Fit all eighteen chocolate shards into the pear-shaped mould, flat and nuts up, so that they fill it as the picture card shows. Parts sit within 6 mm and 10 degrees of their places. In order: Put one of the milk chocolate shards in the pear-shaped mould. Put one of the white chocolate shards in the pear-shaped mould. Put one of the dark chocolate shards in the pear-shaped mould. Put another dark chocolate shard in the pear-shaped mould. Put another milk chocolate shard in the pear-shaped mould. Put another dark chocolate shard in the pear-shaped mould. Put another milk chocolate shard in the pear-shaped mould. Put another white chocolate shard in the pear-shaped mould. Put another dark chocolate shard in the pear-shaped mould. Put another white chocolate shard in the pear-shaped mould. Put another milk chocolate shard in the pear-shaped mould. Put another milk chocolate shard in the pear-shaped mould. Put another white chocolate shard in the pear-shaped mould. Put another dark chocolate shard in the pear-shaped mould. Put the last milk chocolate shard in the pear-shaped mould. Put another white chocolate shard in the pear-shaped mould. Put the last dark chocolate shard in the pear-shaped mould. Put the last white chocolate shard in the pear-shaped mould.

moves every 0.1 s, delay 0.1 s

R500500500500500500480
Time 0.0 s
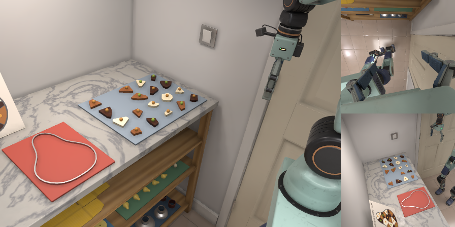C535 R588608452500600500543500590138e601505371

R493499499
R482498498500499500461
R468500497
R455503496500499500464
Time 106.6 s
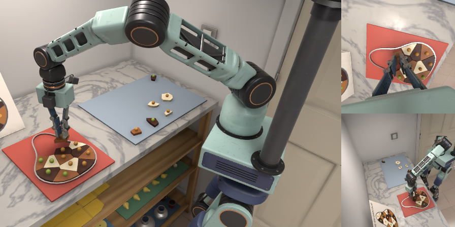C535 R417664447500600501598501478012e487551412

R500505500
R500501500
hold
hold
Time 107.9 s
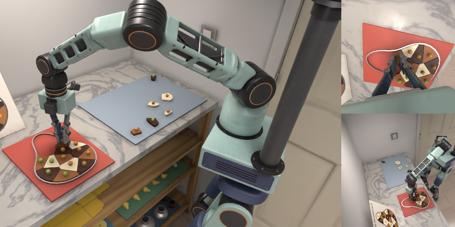C535 R418668447499600501597501477012e487552412

R501505500
R501504501
hold
R500501500
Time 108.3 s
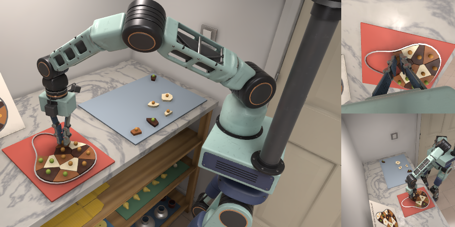C535 R418669447499600501597501477012e486553412

hold
hold
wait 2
R500500500500499500510
R500500500500499500508
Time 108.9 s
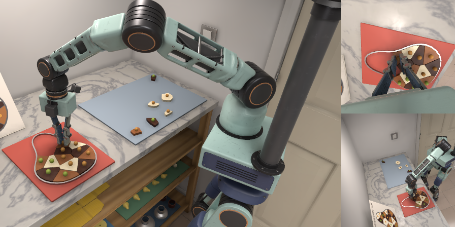C535 R418670447499600501597501477013e486553412

R500500500500500500500
hold
R500495500
R500486500
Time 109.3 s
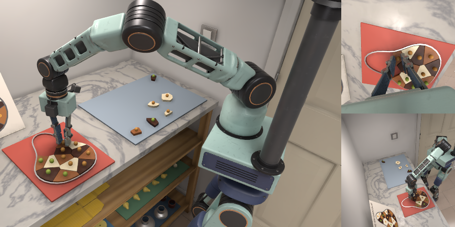C535 R418669447499600501597501478021e486553412

R505478504
R512474511
R521476521500500500503
R530484530e512479509
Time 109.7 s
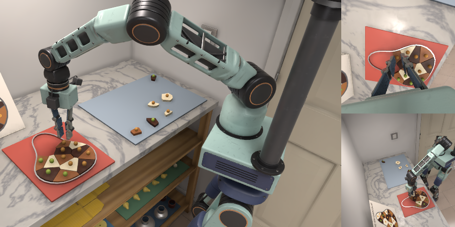C535 R422660450499600501597502478021e491544414

R537492536500501499504
R542494540
R546495544
R547495545
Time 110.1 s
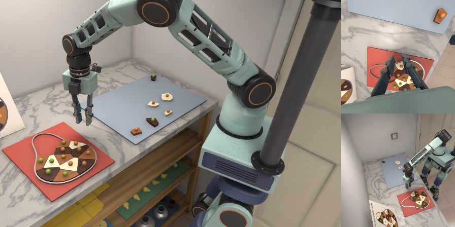C535 R438656467499600501597501477025e497535421

R546497545
R545498545
R546499545500501499503e509491524
R546499544e508494524
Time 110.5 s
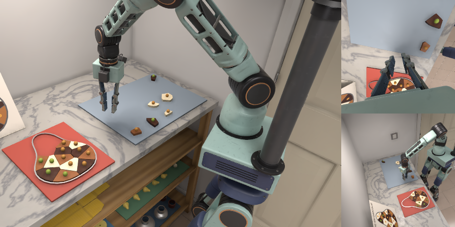C535 R458655487499600501597501476025e502529433

R545500544500501499504
R546501546
R546503546
R546503545
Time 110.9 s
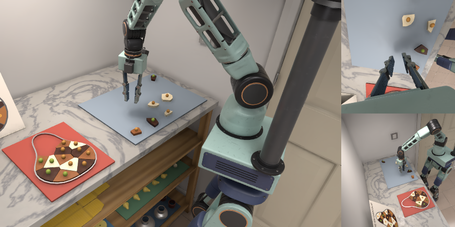C535 R478655507500600500597500475029e505528446

R546504544501501500500
R546506545
R544507543
R540507539e505510531
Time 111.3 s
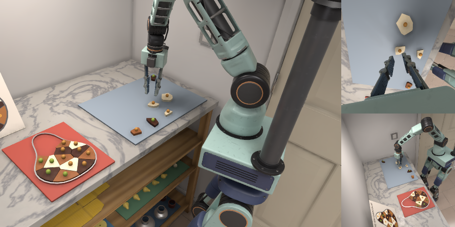C535 R498657526500600501597500474029e509529462

R534509533
R524512524
R515512516
R506508506
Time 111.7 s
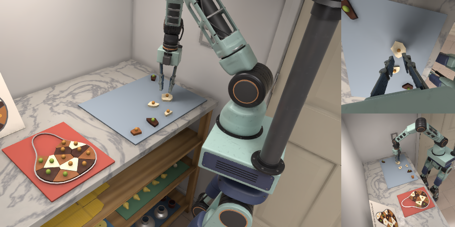C535 R511661539500600500597500474029e510534473

R501504501
hold
hold
R500500500500501500500
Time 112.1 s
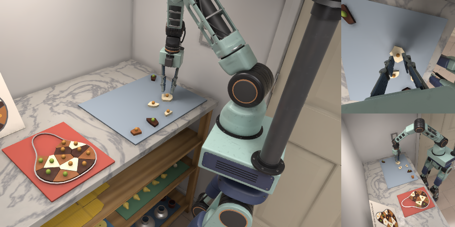C535 R511663540501600501597500474029e510535473

hold
hold
R500509500
R500516500
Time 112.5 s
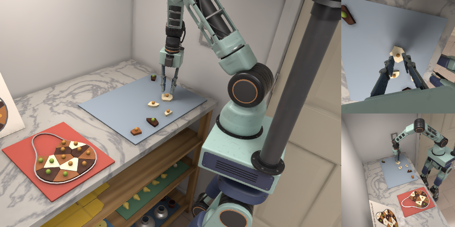C535 R512664540501600501596500474029e510535474

R500516501
R500510500500500500471
R500505500
hold
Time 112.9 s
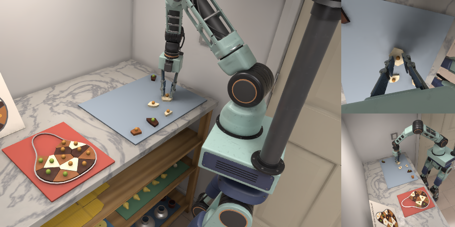C535 R512669540501600501596499474019e509538476

hold
hold
hold
R500498500
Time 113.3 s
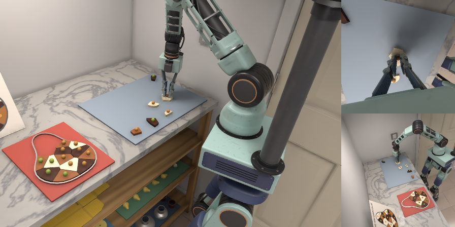C535 R511669540501600501596500474012e509538476

R500490500
R499480498500499500500
R493474492500496500500
R484473484500493500500
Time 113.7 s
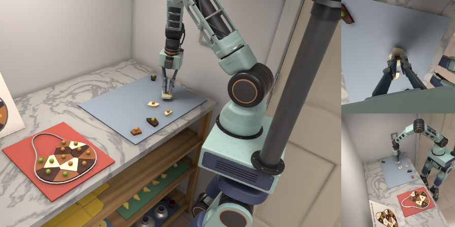C535 R509661538500600501597500477012e510534472

R473480475500489499500
R465489466500485499500
R458494461500482500500
R455494457499480500500e494492469
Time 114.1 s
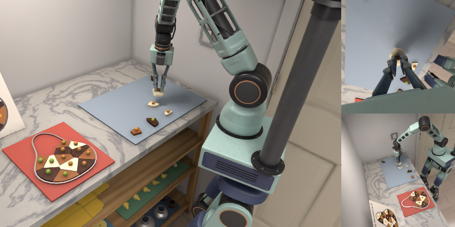C535 R493656523500600502600500501012e510527459

R453494455499480500500
R452496454499480500500
R453497455500480500500
R454497456500479500500
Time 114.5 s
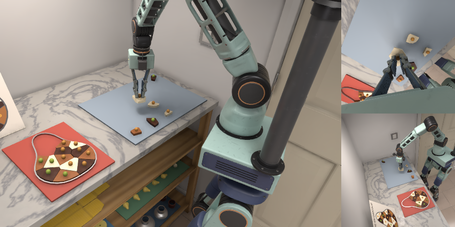C535 R476654505501600502596499527012e508525447

R453498455499479500500
R452499455499480501500
R452500456500480501500e489507479
R453500455500479501500e487510479
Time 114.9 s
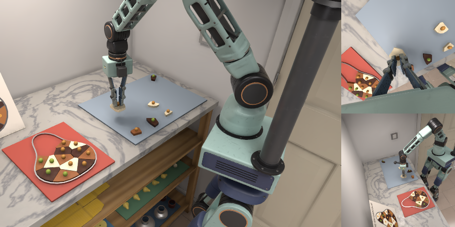C535 R455654486500600502583499555012e504527437

R453501455500479500500
R453502457500480500500
R453503456499480501500
R453504456499480501500
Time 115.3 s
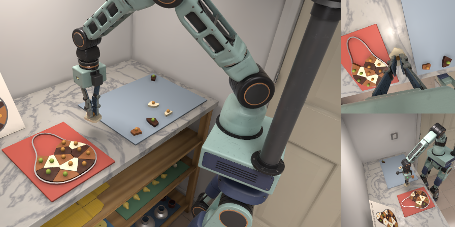C535 R435655465501600501562499579012e498533430

R453505456500480501500
R453506456500480501500
R456506459500482501500
R461507464499484501500
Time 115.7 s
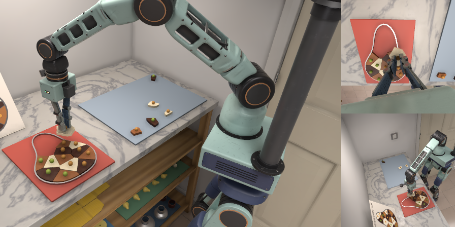C535 R415657446501600502536498593012e489544424

R470510472499487501500
R479513481500491501500
R489516490500495501500
R496518497
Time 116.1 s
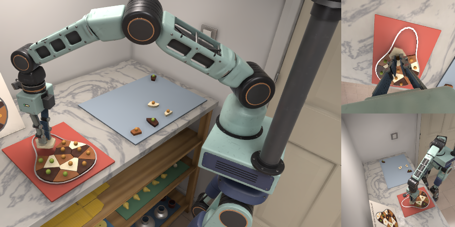C535 R406663437500600502522498598012e484554422

R499513500499500501500
R500506501
hold
hold
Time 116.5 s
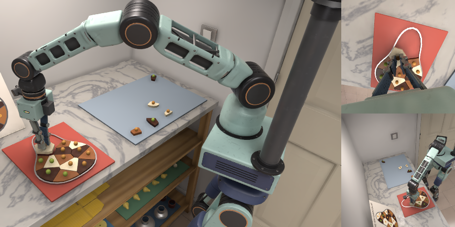C535 R406666437499600501522499598012e483555423

hold
R501502500
R501505500
R501505500
R502504500
